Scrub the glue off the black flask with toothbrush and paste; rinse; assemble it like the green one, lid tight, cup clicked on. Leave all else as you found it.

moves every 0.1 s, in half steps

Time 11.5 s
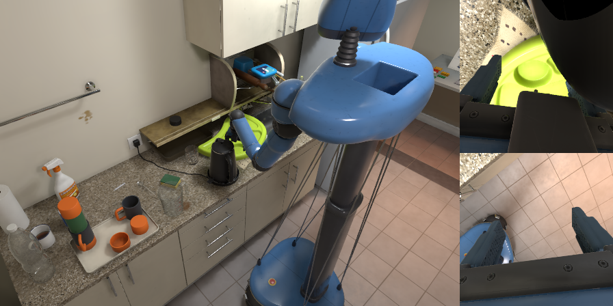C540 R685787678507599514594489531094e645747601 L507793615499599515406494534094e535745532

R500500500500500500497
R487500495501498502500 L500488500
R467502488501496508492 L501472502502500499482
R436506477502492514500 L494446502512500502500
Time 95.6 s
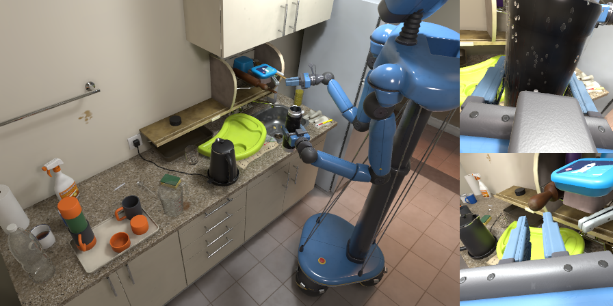C540 R580726681401514507507500600021e680756621 L575740593479499598598500521076e664753518

B508507502
B513513506
B518518508
B522524510
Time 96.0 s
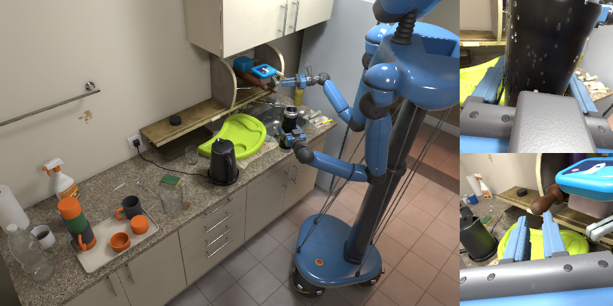C540 R572726679401514505505500600021e672756619 L569740590477500597597501523076e658753515

B526528511
B530531513
B534533515
B536536516
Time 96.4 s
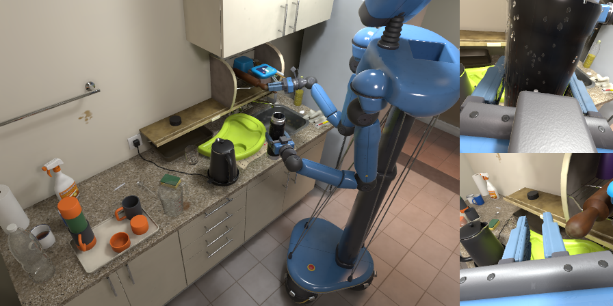C540 R550726665401514501502500600021e653756610 L550740576474500596596500526076e643753506

B538539517
B540541517
L499498494 B541542518
B541542518
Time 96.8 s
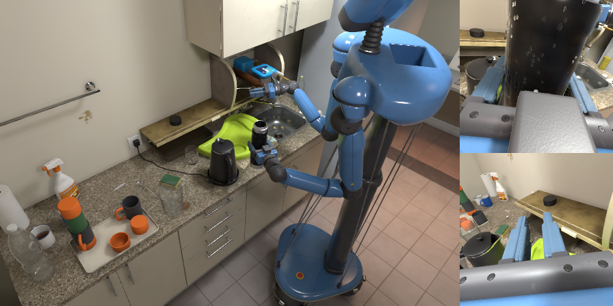C540 R522726647401514496496500600021e628756598 L527740559468500595595500532076e624753493

B541542518
B540541518
B539540518
B537538516
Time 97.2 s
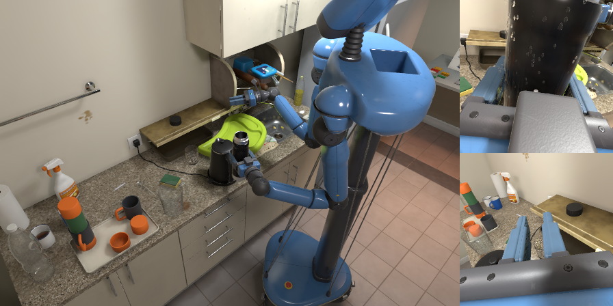C540 R495726627401514491491500600021e604756583 L505740539463500593593500537076e605753479

B535535515
B531532514
B528528513
B524524510
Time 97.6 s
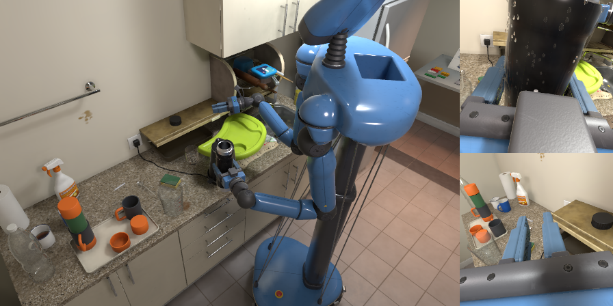C540 R474726609402514486486500599021e585756571 L488740522459500591591500541076e591753467

B520519508
B515515506
B510510505
B505505503
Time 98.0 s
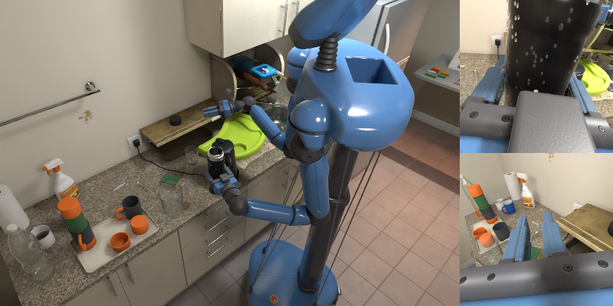C540 R464726601402514484484500599021e576756565 L480740514457500590590500543076e584753461

hold
hold
hold
hold
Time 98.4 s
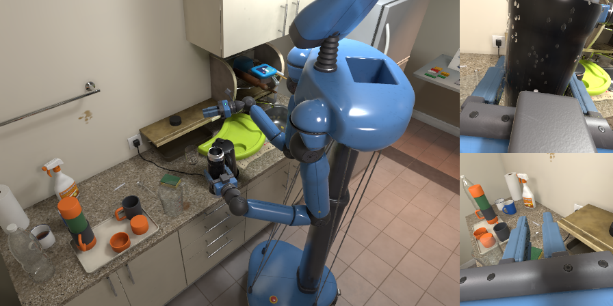C540 R464726601402514484484500599021e575756565 L480740514457500590590500543076e584753461

hold
R496502500500500500509
R488510512500502496500
R480520530499504494527
